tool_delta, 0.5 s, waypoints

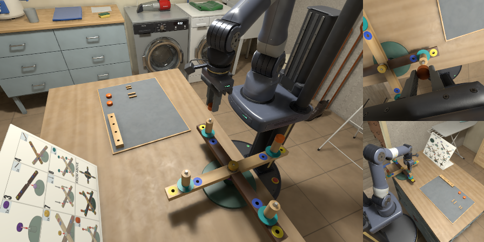R 111 411 531, 0 100 0, -39 0 92, 27. Base. Camera 636, 1 67 74, 100 -2 0

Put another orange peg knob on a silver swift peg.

R500500536500500500474 B500500500
